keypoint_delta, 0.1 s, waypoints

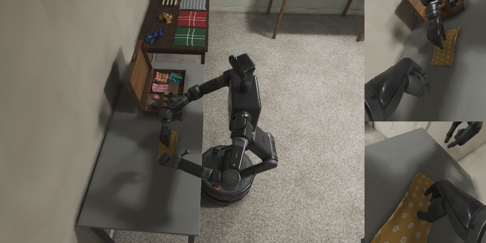R -123 1506 1004, 1 100 1, -8 1 -100, 32, tips 15 14 124, 15 79 125, 6 44 74, -10 40 66, -21 39 59. L -108 1403 773, 0 100 0, 62 0 -79, 5, tips 15 -32 124, 16 -61 125, 7 -44 74, -9 -41 66, -21 -39 60. Base. Camera 2336, -1 78 62, 100 2 0

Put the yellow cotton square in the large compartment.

R501507501499499498497499498t500500500i500499500m500500500r500500500l500500499 L501499499501501496495501503t500500500i500500500m500500500r500500500l500500500 B500499500
